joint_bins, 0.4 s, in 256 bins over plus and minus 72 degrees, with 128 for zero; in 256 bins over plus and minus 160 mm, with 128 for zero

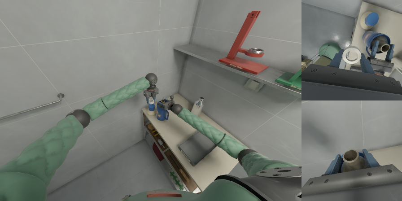R joints 15 42 -32 105 14 -26 -150, 828 -266 234, 88 33 -34, 36 -93 0, 66. L joints 61 12 -69 92 61 -103 93, 744 -139 338, 0 0 -100, 36 -93 0, 50. Torso joints 930. Base. Camera 147 -21 914, 72 -14 -68, -19 -98 0

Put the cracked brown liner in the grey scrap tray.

128 128 128 128 128 128 128 76 128 128 128 128 128 128 128 106 128 128 128 128
